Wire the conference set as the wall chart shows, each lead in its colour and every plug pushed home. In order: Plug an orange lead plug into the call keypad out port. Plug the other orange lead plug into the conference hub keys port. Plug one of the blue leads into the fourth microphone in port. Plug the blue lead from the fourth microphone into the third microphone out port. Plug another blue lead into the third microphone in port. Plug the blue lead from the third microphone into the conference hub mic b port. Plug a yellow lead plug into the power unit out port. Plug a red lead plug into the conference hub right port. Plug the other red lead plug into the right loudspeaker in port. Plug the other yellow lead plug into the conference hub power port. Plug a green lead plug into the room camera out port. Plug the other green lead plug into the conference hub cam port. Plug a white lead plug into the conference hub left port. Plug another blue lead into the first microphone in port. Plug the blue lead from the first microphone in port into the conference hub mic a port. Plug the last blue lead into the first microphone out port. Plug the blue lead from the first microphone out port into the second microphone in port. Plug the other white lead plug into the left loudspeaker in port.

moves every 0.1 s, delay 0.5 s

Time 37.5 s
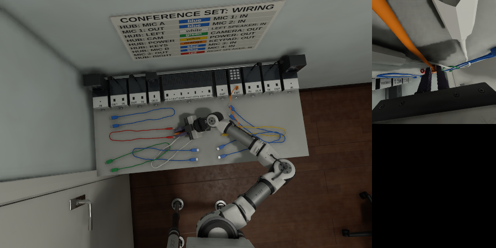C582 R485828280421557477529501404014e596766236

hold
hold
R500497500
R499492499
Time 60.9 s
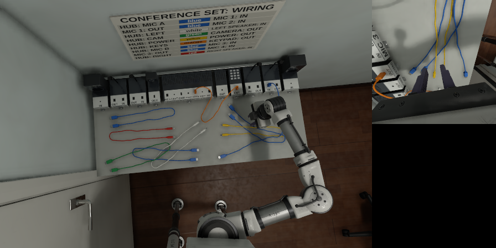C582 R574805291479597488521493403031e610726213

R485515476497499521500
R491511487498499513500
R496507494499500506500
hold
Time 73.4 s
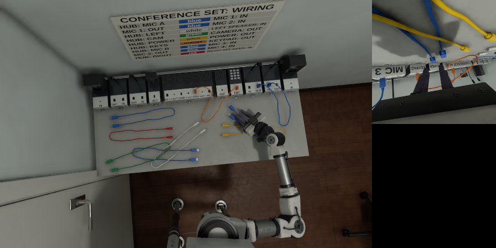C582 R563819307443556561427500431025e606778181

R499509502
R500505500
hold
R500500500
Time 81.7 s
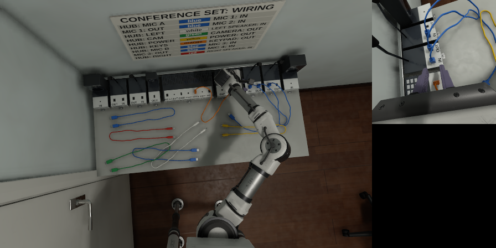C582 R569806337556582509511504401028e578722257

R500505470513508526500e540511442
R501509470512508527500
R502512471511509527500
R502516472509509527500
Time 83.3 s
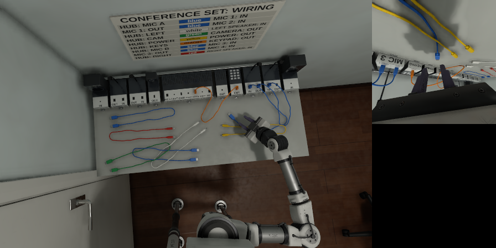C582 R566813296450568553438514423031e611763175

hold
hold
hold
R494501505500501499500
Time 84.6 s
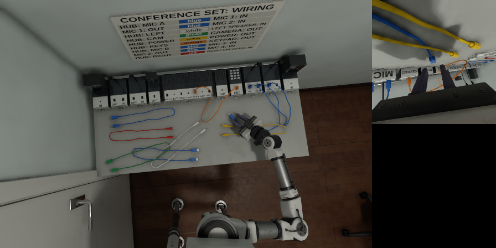C582 R557822302441558557431500428031e608774179

hold
R501500500500500500469
hold
R500500500
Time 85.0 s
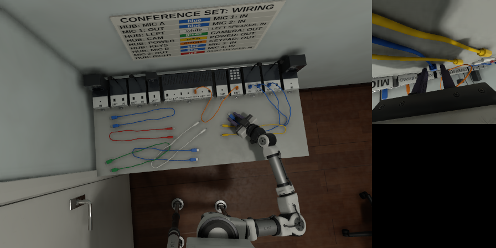C582 R555827304442558557430500429031e607777182

hold
hold
hold
hold
hold
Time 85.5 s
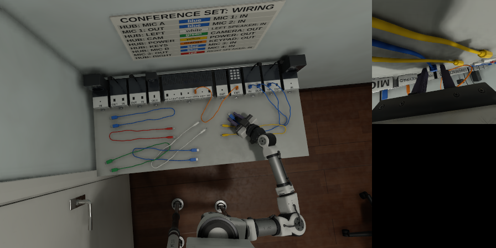C582 R555827304442558557430500429020e607777182

R500494500
R499487501
R498474502500500497500
R495462504500499493500e514463510
R493455507500498486500e517444520
R490454510500496479500
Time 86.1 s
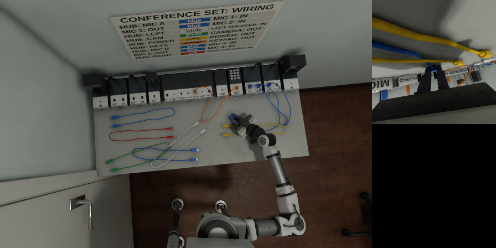C582 R555827304442558557430500429015e607777182

R488459512499495475500
R487466514498495473500
R486474516497494473500
R485481517496493473500e482446554
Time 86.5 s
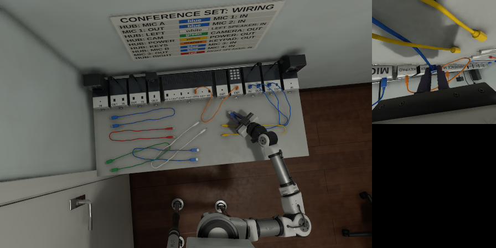C582 R554814305446563557431505428015e612761187

R485489519495493473500e475453557
R484495519494493473500e468460558
R484501520492492474500e463473559
R484504520490492475500e463493557
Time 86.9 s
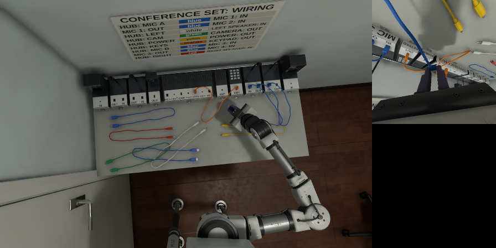C582 R550799310466578553440525424015e614739200

R484509519489492476500e459503556
R484514518488491476500e453500553
R486517517487491476500
R487519516486492478500
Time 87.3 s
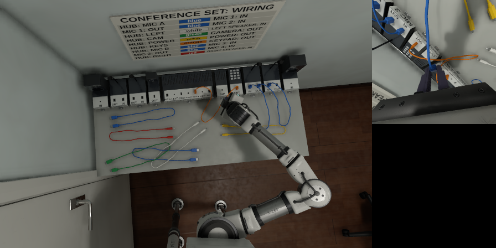C582 R543794319499590543466540415015e600717231

R488521515484493479500
R490522513484493481500
R492522510488494486500
R495520508493497491500e471515515
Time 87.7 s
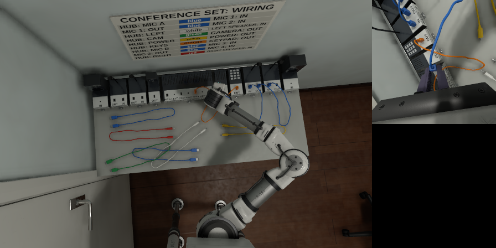C582 R536799327528592528492531405015e580717254

R498515505497499496500
R499509503
R499505501
R497502500
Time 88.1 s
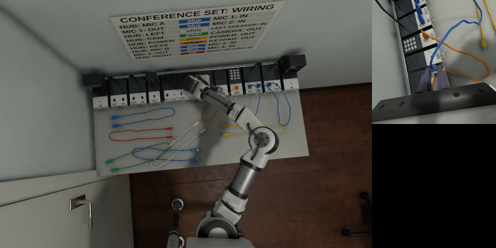C582 R531808333553584512508509401015e560725268

R494501499
R492501499
R493501499
R495500499
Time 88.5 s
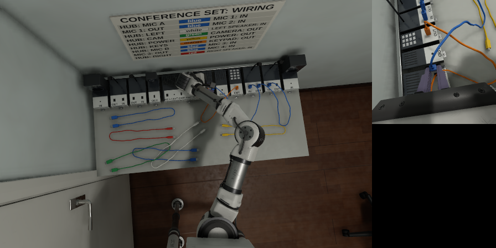C582 R530813335557582509510504401015e556728271

R497500500
hold
hold
hold
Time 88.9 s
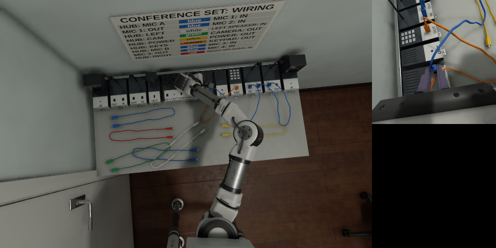C582 R528814335557582509510504401015e554729271

hold
R500501499
R500504499
R500506500499499499500
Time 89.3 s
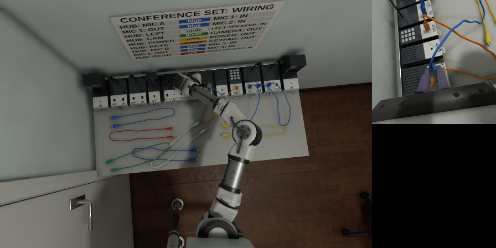C582 R527814335557582509510504401015e554729271

R500506500
R500506500500500500500
R500506500
R500506500
R499507500
R499508500
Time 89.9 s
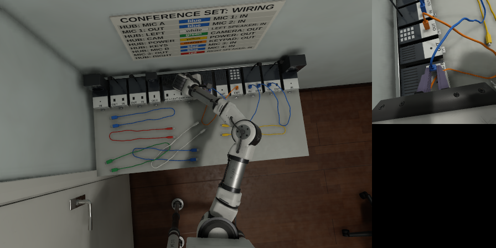C582 R527816335558581509511503401015e553730272

R499508500
R499510500
R499512500e498503501
R499513500
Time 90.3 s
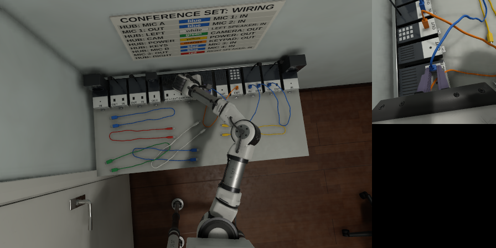C582 R527818335558581509511504401015e553732272

R499512500
R499515500
R499517500
R500502501500500500500
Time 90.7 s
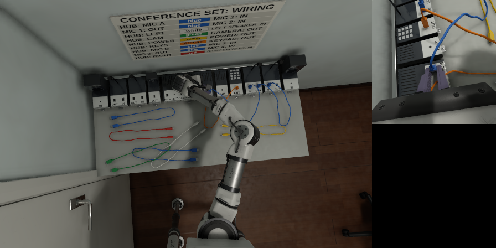C582 R527819335558581509511504401015e552732272

R500501500499500502500
R500501500500500502500
hold
hold
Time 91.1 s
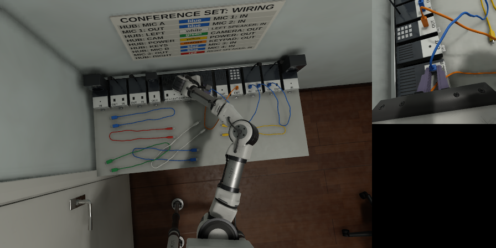C582 R527820335559580510511504401016e551733273

hold
hold
hold
hold
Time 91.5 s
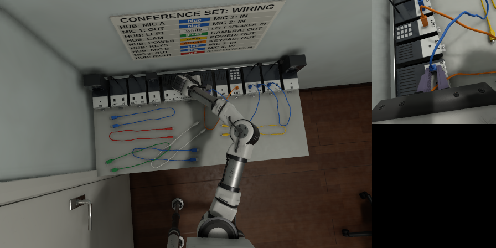C582 R527820335558581509511504401015e552733272

hold
R500500500500500500513
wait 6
R498498500
R495495499500500501500
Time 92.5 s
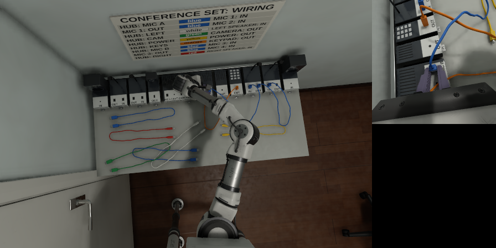C582 R527820335558581509511504401028e552733272

R491489498
R488483498
R485478497
R484475494
R485471489500500502500e501479496
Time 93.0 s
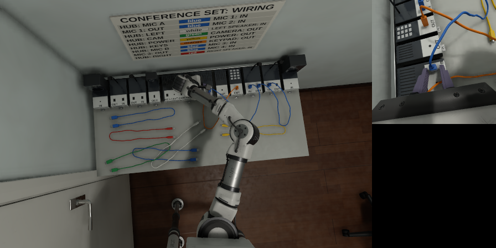C582 R526819335558581509511504401028e552732272

R487468484500500506500
R495471479501500513500
R504479474502501520500
R515489471502502526500e566492464
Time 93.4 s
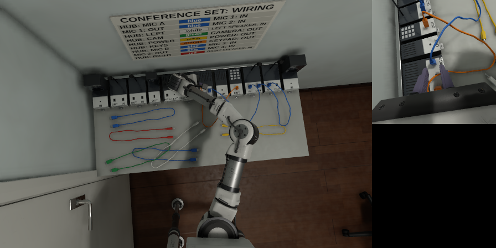C582 R520810333557581509511504401028e551728272

R524497469501502529500e574502453
R532504468500502530500e577516442
R537509468500502530500e573529433
R540514469500502531500e565541426
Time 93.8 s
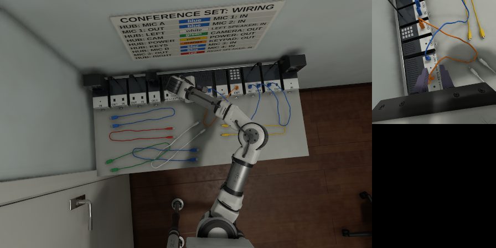C582 R517798324542590511509508401028e563719265

R542518470500502531500e553549422
R542521472499502531500
R541522474498502530500
R537523477498502530500
